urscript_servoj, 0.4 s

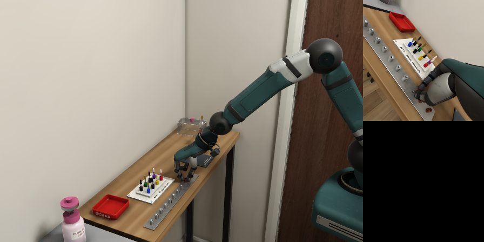R joints -31 24 111 8 0, 535 300 20, 0 0 -100, 86 51 0, 0, tips 15 38 124, 16 57 125, 6 44 70. Torso joints 475. Camera -141 1071 661, 62 -69 -39, -74 -67 0
servoj([-0.5368, 0.4170, 1.9426, 0.1361, -0.0013])
rq_move(255)
set_thumb([0.015, 0.038, 0.124])
set_index([0.016, 0.057, 0.125])
set_middle([0.006, 0.044, 0.070])
set_torso([0.475])

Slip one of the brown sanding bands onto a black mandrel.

servoj([-0.5369, 0.3702, 1.9239, 0.2014, -0.0012])
set_thumb([0.016, 0.042, 0.122])
set_index([0.017, 0.053, 0.123])
set_middle([0.006, 0.044, 0.067])
